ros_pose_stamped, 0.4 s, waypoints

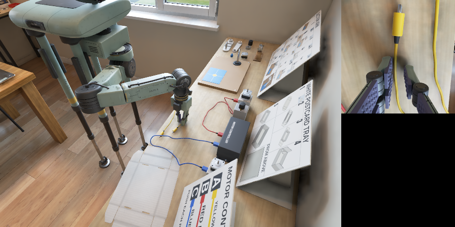R 599 -72 21, 0 0 -100, -99 11 0, 16. Base. Camera 907 -707 750, -36 62 -69, 89 46 -5
pose: {position: {x: 0.5992, y: -0.0716, z: 0.0208}, orientation: {x: 0.669, y: -0.744, z: -0.002, w: 0.000}}
gripper: {position: 0.0163}
base: {forward: 0.0000, left: 0.0000, turn_left: 0.000}

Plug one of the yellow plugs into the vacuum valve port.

pose: {position: {x: 0.5969, y: -0.0823, z: 0.0682}, orientation: {x: 0.668, y: -0.743, z: 0.030, w: 0.037}}
gripper: {position: 0.0265}
